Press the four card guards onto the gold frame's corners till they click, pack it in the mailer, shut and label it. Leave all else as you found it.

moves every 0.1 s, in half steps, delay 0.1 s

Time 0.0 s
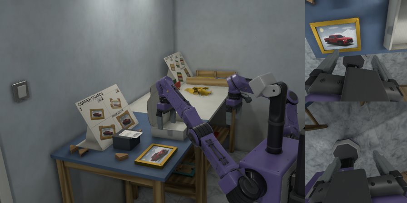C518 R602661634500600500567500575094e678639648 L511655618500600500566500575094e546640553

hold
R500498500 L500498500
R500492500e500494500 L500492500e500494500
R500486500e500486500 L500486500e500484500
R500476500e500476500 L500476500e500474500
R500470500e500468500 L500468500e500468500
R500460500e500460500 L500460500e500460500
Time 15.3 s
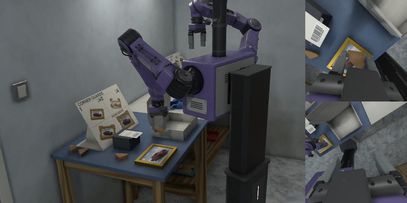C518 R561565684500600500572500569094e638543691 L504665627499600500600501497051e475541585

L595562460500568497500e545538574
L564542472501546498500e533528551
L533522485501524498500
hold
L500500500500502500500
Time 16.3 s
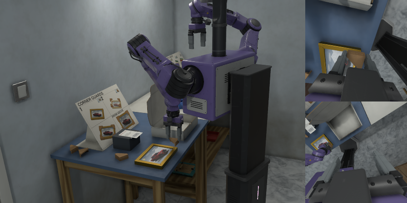C518 R561566684500600500572500569094e638543691 L520676620500600500590500457051e483548600

L498544496
L498538499
L500530500
L501528498
hold
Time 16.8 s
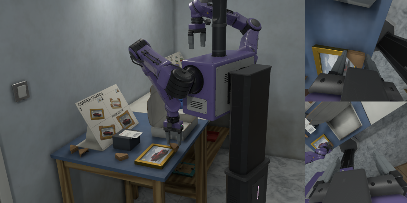C518 R561566684500600500572500569094e638543691 L520684620500600500590500456051e484554604

L500510500
hold
hold
L500500500
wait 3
L500500500500500500511
hold
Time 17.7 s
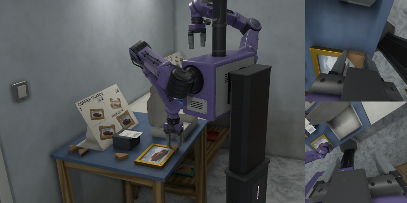C518 R561566684500600500572500569094e638543691 L520686620500600500590500456051e484556605

hold
hold
hold
L500490500
L500480497500500500460
L501480488500500500460
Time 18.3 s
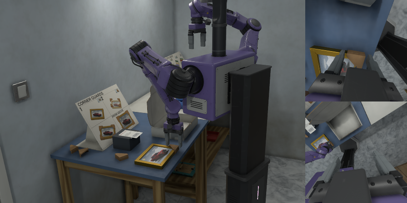C518 R561566684500600500572500569094e638543691 L520685620500600500590500456062e484556605

L503488475500500500465
L503498475
hold
hold
L500500500500500500480
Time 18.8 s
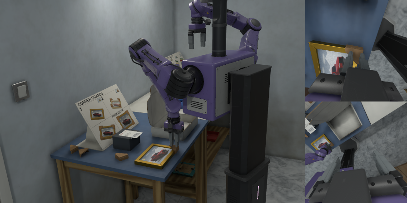C518 R561565684500600500572500569094e638543691 L520683616500600500590500456020e484553604

hold
hold
L501506498
L501514498
L500520500
L500522500
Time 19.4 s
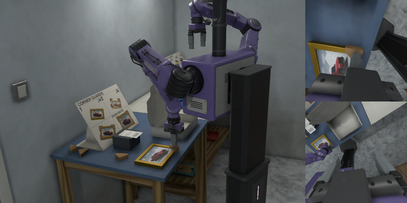C518 R561565684500600500572500569094e638543691 L520684616500600500590500456000e484554604

L497518500
hold
hold
hold
hold
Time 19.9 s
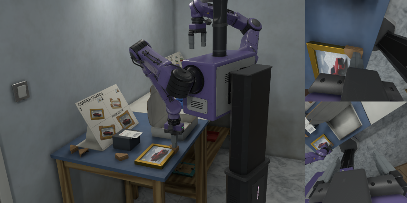C518 R561565683500600500572500569094e638543691 L520685616500600500590500456000e484555605

L497480500
L486448502500494500500
L443428508502476501500
L396430511505454504517e456430417
L359444514506440505500e441446403
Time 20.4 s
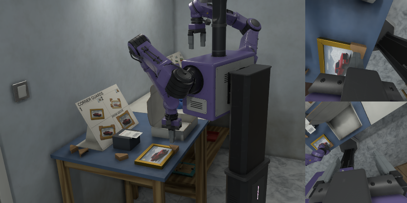C518 R561566684500600500572500569094e638543691 L515677617499600500593501463000e484548601

L342452517508434506534e443460402
L338456519507432507500e451470408
L339458517507430507516e457480412
L340460510507428507500e464488420
L338466502507428507516e470494429
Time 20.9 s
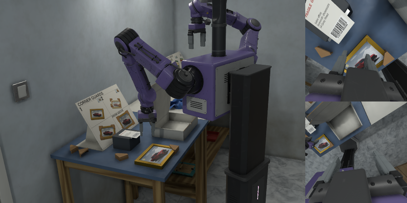C518 R561566684500600500572500569094e638543691 L481667620494600504599506513050e472539580

L336474488509424509500e474498440
L335486472509422509500e478504452
L337496459509418509500e479510460
L339504450509418509500e479518470
L340510449507416510500e477526481
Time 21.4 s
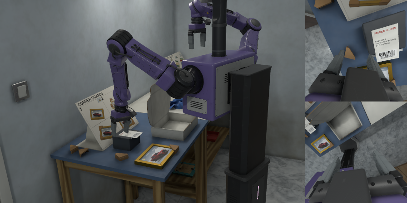C518 R561565684500600500572500569094e638543691 L446662615486599504575508566066e466540566

L341514450507416510500e474534491
L340522466507410510500e473550510
L341528489510406510500e472568532
L349536524509402511500e476590561
L364538555509404511500
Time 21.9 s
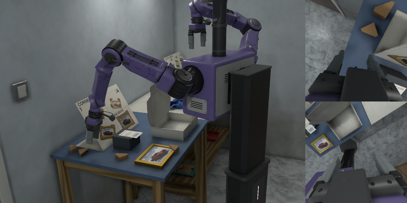C518 R561565683500600500572500569094e638543691 L412667607479598498517506598066e460549564

L395536567509420509500
L424528561509438509500
L459518540505464506500
hold
hold
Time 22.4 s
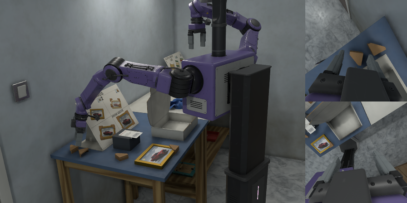C518 R561566684500600500572500569094e638543691 L392673617476597491467501594066e458569578

hold
hold
hold
hold
L502524501
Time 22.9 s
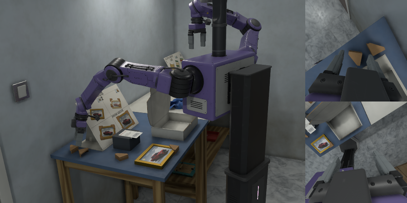C518 R561566684500600500572500569094e638543691 L392673618476597491467500594066e458570579

L502546501500498500500
L502562501
L500558503500498500500
L502548504
L502538501
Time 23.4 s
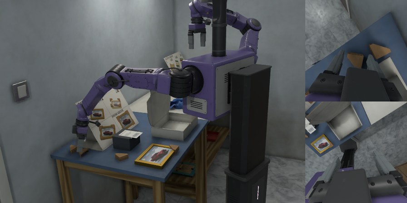C518 R561565684500600500572500569094e638543691 L392683618476597491466501594066e458578581

L502524501
hold
L500502500
L498500499500498500497
hold
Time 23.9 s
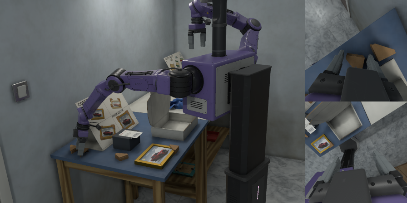C518 R561565684500600500572500569094e638543691 L393687618476597491466500594066e459583583

L500500500500500500497
hold
L500498500500500500497
L500498500
L500498500500500500497
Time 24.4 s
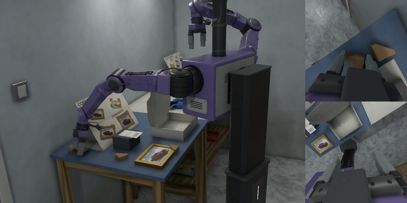C518 R561565684500600500572500569094e638543691 L392687618476597491465500594058e459583583

hold
L500500500500500500497
hold
L500500500500500500497
hold
L501500498500500500497
L501500498500500500497
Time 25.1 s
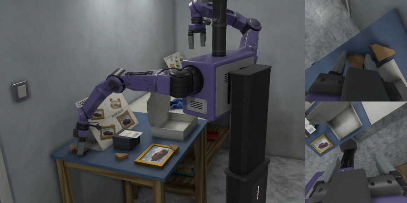C518 R561565684500600500572500569094e638543691 L392687618476597491465500594051e459583583

L500500500500500500497
L500500500
L500500500500500500497
hold
L500496500
L506472499500498500500
L518446496500496500500
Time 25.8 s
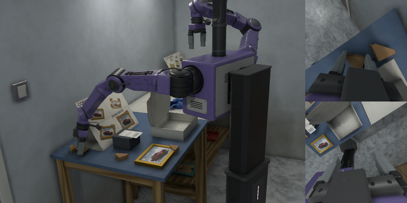C518 R561566684500600500572500569094e638543691 L393686618476597491465500594051e459583583

L557444482502484501500e506396492
L602460465500474500500
L632478450500464500500
L641486441498462499500
L641492434498460499500
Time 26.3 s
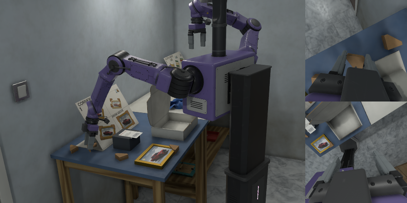C518 R561565684500600500572500569094e638543691 L410678613477597488451499587051e462562583

L642494433498460499500
L641494431498460499500e568438539
L639494430498460499500
L639494430500460497500
L638496429500460497500
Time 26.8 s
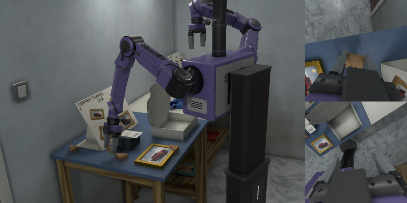C518 R561566684500600500572500569094e638543691 L440676599481597482428499569051e476546592

L635496430498460499500
L628496432498462499500
L608498442498468499500
L583498456498476499500
L548500475
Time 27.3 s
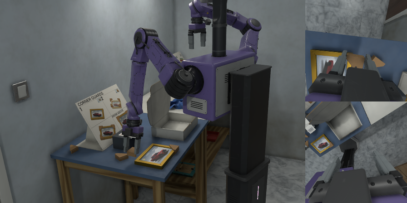C518 R561565684500600500572500569094e638543691 L467675585487597477412500547051e491540600

hold
hold
hold
hold
L504520501
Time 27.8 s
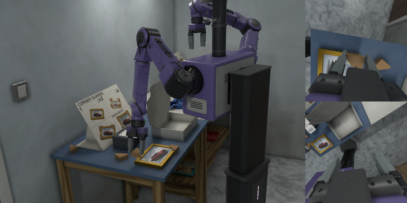C518 R561566684500600500572500569094e638543691 L471675583489596476410500544051e494540602

L506540502500498500500
L505548504
L500540503
L499532502
L500528500
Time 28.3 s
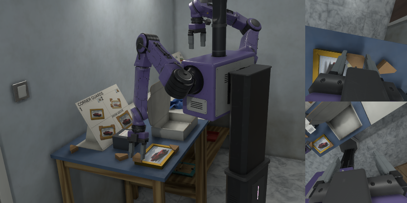C518 R561566684500600500572500569094e638543691 L472682584489596476410501543051e493547606

L501520498
hold
hold
hold
L500500500500500500511
hold
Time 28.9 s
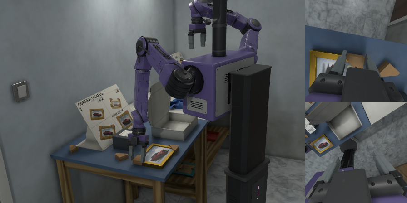C518 R561566684500600500572500569094e638543691 L472685583489597476410500543051e492550607

hold
L500500500
L500498500
L500488500
L499478502503500500500
L500482510515500493500
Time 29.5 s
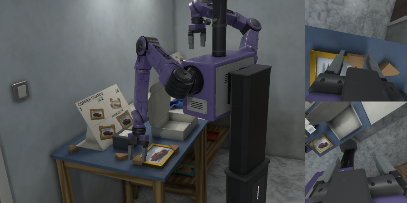C518 R561565684500600500572500569094e638543691 L472684584489597476410500543062e492550607

L502492518528500485460
L501502526536500481460
L500504524536500481469
L498504516525500489500
hold
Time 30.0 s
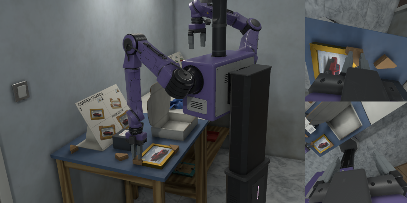C518 R561565684500600500572500569094e638543691 L472683588499600497410500543020e479545594

hold
L503498502500500500480
hold
L500502500
L500508497
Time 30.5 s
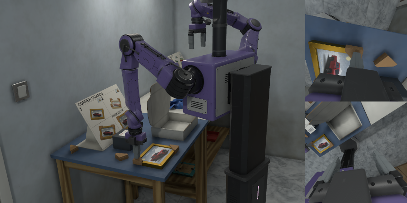C518 R561566684500600500572500569094e638543691 L472683589500600500410500543000e475544590

L501516498
L500520500
L500520503e497522515
L499518502e498520513
Le499518514
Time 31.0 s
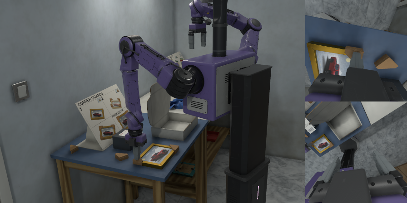C518 R562565684500600500572500569094e638543691 L472685588499600500410500543000e475546591

hold
hold
hold
L500486500
L495456496500508500500
L478440476500534503500
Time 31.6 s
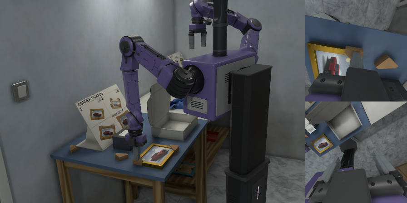C518 R562566684500600500572500569094e638543691 L472685588500600500410500543000e475546591

L460442454501566508500
L446460434503590512500
L440472429503600512500e494478464
L437478430503602512500e492486467
L437478430502602514500e489490467
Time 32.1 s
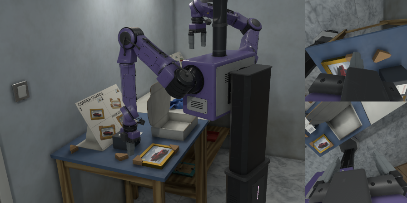C518 R561565684500600500572500569094e638543691 L464674579494600503440494579000e475536581

L440478429502602514500e487492463
L440476429502602514500e483494456
L440478429502602514500
L440478429502602514500
L442478431502604514500
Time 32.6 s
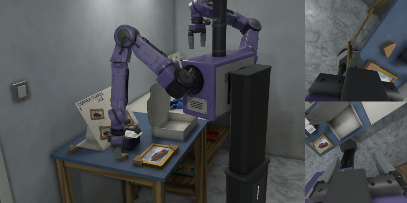C518 R561565684500600500572500569094e638543691 L451669564490599512513489599000e472534571

L442478431502604514500
L443478429502604514500e482502433
L444478427502602514500e483506431
L444478427503602512500e483508431
L445478429503600512500
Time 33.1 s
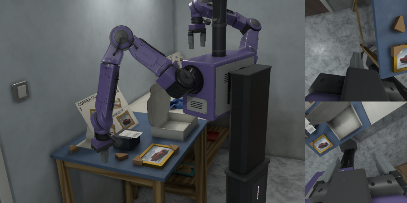C518 R561566684500600500572500569094e638543691 L438665548493597522579492560000e468534557

L451480435503592512500
L458484445502578511500e485518472
L474490464500550507500e489516492
Le494510505
hold
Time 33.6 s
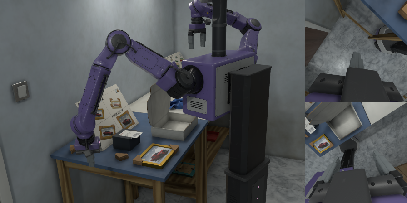C518 R561565683500600500572500569094e638543691 L428661535500597526600499501000e465537548

hold
L500500500500500500500
hold
hold
B500500499
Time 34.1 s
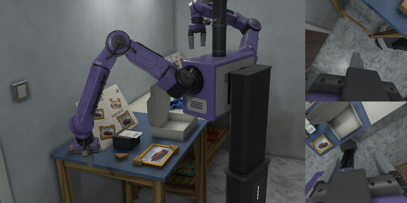C518 R561565684500600500572500569094e638543691 L428660534501597526600500498000e465538549

B501500490
B502500477
L499498504 B503500468
B503500474
B502500488
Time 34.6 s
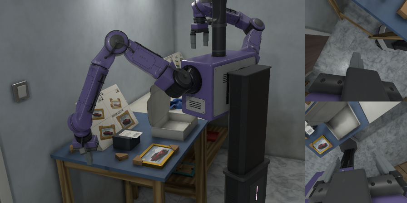C518 R566565685500600500576500565094e643543688 L425661543502597526600500493000e463538555

L500500497 B500500497
B500500499
B500500497
L501500498 B501500495
B501500492
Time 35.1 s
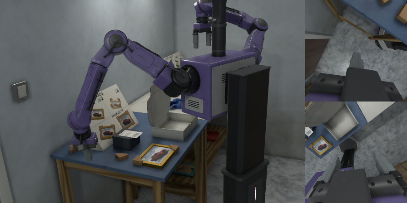C518 R568565685500600500578500563094e646543687 L424660547503597526599500490000e462538559

B501500490
B501500489
B501500489
B501500488
B501500486
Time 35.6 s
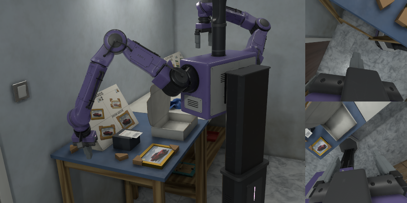C518 R572565686500600500580500560094e649543685 L422660553504597525599500486000e461538563

B502500484
B502500484
B502500483
B502500483
B502500482
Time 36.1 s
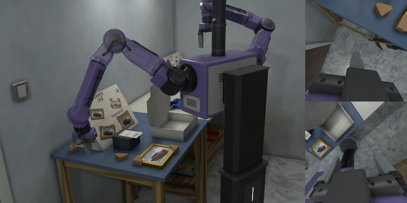C518 R577566687500600500583500556094e654543682 L421660563505597525598500481000e460538570

B502500482
B502500481
B502500481
B502500482
B502500482
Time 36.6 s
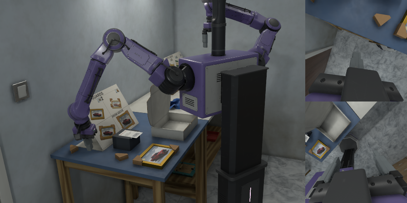C518 R584565688500600500586500550094e660543677 L419660574507597525597500475000e459538579

L500500500 B501500482
B501500482
B502500483
B502500484
B502500485
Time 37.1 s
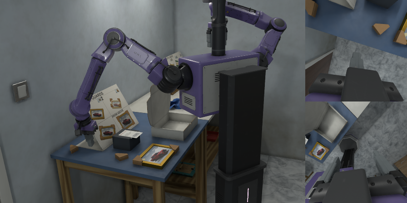C518 R590565688500600500590500545094e666543673 L419660585508597524595500468000e459538587

B501500486
B501500487
B501500488
B502500489
B501500491
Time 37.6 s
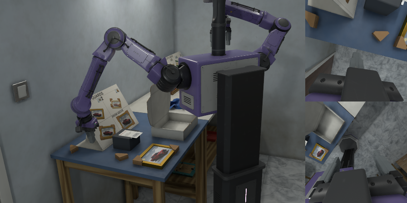C518 R595565688500600500592500540094e670543669 L419660593510597524593500464000e459538594

B501500492
B500500494
B501500495
B500500497
hold
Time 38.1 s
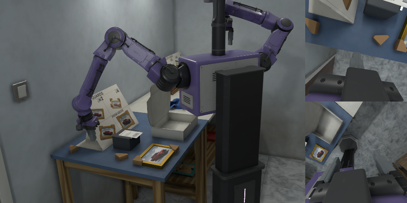C518 R598565688500600500593500538094e672543667 L419660598510597523592500461000e459538598

hold
hold
hold
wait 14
L478508524500502500500
L454516550499506502510
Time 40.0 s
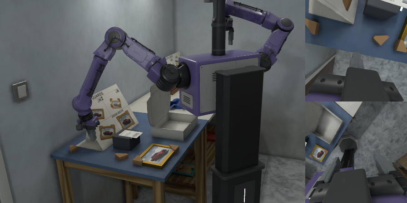C518 R598565688500600500593500537094e672543666 L419660598510597523592500461000e459538598

L424524581499508502500e484564563
L409530599497510500524e484588577
L400534611499512502500e485606578
L399536617499512502517e485622568
L398536614498512503500e485630548
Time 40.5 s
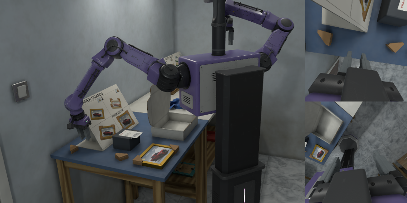C518 R598566688500600500593500537094e672543666 L404665614512597521590499456026e455552610

L403534607498510503523e482642529
L420528590500508503500e482628504
Re500500500 L439522572500506503500e484612488
L464512543e486572485
L483504520500502503500
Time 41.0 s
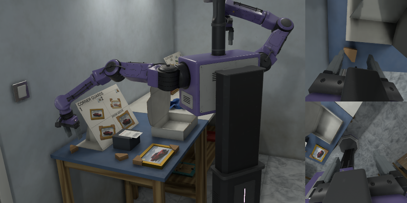C518 R598566688500600500593500537094e672543666 L384672636512597519586499449066e452580616

hold
hold
hold
L498524499
L498548499
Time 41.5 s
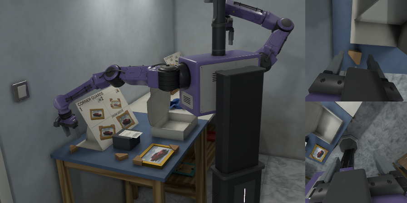C518 R598565688500600500593500537094e672543666 L382673638511598519586500448066e451585614

L500562497
L498558499
L500548500
L500538500
L500522500
